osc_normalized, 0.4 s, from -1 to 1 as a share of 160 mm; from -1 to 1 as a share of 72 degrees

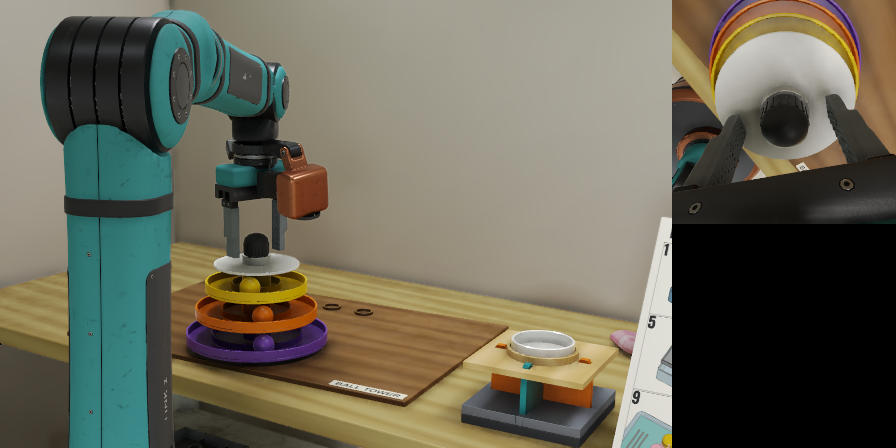R 471 398 160, -1 0 -100, 100 4 -1, 70. Camera -343 -861 507, 59 78 -21, 80 -61 1

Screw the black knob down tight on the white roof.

[-0.017, -0.017, 0.208, 0.000, 0.000, 0.000, -0.27]
